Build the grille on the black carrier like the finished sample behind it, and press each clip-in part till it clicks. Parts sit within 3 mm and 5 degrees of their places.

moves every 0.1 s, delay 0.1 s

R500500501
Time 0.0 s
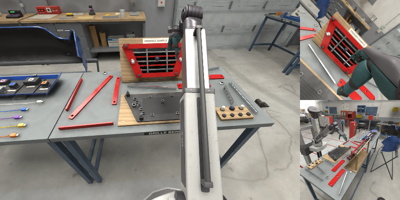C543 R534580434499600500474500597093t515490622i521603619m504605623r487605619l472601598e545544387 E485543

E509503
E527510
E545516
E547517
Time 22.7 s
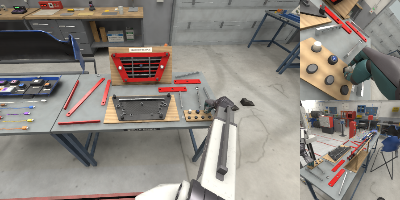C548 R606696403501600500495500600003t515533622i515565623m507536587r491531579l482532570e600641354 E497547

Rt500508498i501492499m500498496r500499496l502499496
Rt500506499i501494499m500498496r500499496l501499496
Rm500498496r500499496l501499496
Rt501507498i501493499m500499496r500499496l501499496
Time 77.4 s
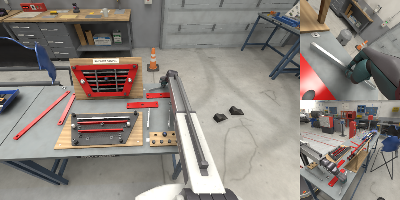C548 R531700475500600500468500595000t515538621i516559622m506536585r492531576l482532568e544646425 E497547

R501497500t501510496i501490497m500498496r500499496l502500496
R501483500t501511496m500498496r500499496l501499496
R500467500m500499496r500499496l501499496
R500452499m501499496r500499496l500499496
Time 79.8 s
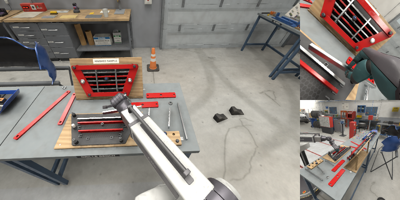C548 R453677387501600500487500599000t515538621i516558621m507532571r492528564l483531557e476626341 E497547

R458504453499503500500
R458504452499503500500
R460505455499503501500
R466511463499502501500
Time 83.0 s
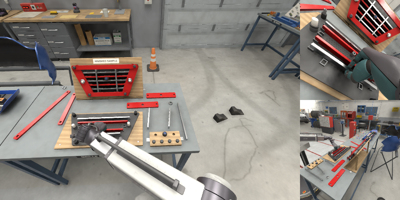C548 R423694352501600497498503600000t515538622i516558621m507533570r492528564l483531557e448639314 E497547

hold
R501502501t501515494i502486496m500500501r499501499l501500501
R501505501t504528485i505473488m500500503r499501500l501500503
R501506501t507540473i509460476
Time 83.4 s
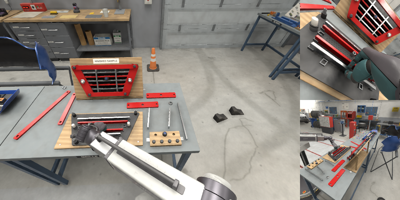C548 R422694352501600497498503600000t515538622i516558622m507533570r492529564l483531557e448639314 E497547

R501508501t507541472i509459475m500500501r500500498l501500501
R501509501t507541471i509459474m500500498
R501511501i509458474
R501512501l500500499
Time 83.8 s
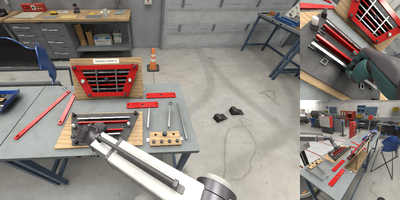C547 R422695352500600497498503600000t515540621i517557621m507533572r492529565l483531558e447640314 E497547

hold
hold
R500505503
R500500504
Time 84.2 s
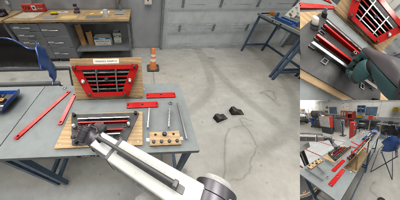C547 R422696352500600497498503600000t515541620i516558622m507533570r492529564l483531556e447641314 E497547

R500498504
R500497503
R500497503
hold
hold
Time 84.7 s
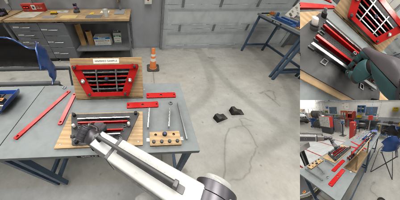C548 R422695352501600496499504600000t515540621i516557621m507533570r492529564l483531556e448640314 E497547

R501498502t503523489i504477491
R502500502t500499500i500499500r500501500
Ri500501500r500500501
Rr500499500
Rt500501499i500501500r500500499
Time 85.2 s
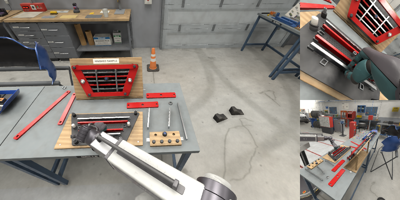C548 R422695352501600497499503600000t515536622i517559622m507533570r492529565l483531556e448640314 E497547

Rt500501499i500501500r500500499
Rt500497499i499505501m500500501r500500501l500500501
Rt500491500i499508501m500501508r499501507l500500502
Rt500491500i499506501m500501511r499501506l500500508
Rt500496501i499502500m500501505r499502509l500500510
R501497501m499503508r500501503l499501510
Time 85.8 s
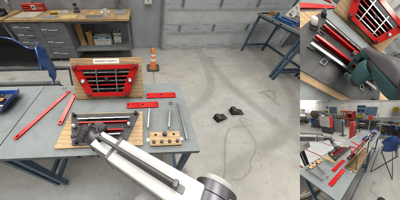C548 R423695352501600497499503600006t515529621i516566623m507533578r492529570l483531560e448640314 E497547

R501485501r500501503
R505472501500501500500m500501505r500501503l500502504
R520465505500506500500m500501502
R538466509500512500500m500501502r500500502
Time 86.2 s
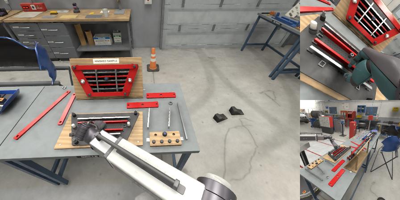C548 R423689352501600497499503600007t515529622i515566623m506536585r492531576l482532569e449635314 E497547

R551481512500516500500
R559495515500519500500m500500501l500500501
R562502518501521500500
R562503519501521499500
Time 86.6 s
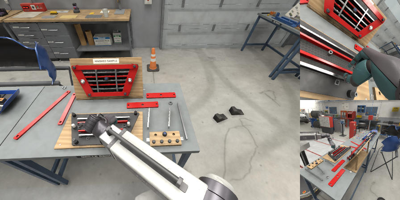C548 R443679357499600497522503598008t515529622i515566623m506537587r492531578l482532570e462627316 E497547

R562503521500521499500
R560504522500521499500
R561504523501522499500
R561503523501521499500
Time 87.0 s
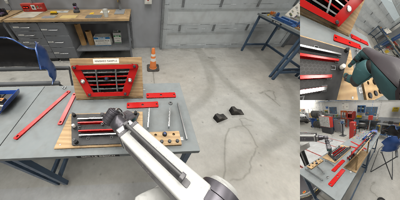C548 R470681366498600497551503586007t515529622i515566623m506536587r492531578l481532570e478628324 E497547

R562503522501520499500
R562503521501520499500
R562503519500520498500
R563503517500520498500
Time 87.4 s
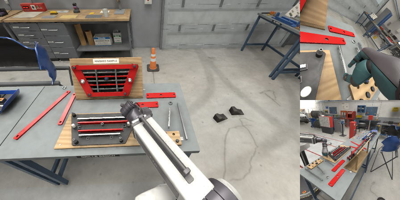C548 R496682375498600499575502567007t515529622i515566623m506536587r492531578l481532570e493629333 E497547

R564503514501519499500
R564504511501519499500
R564504507500519499500
R565503504500519499500
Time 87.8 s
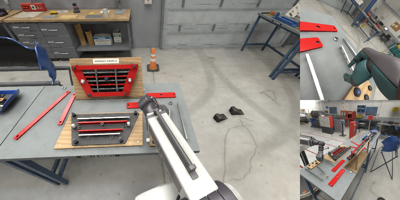C548 R523683380498600500590502543007t515529622i515566623m506536587r492531578l481532570e510630342 E497547

R563503501500518498500
R561504499500518498500
R551511501500516498500
R539518504500512499500
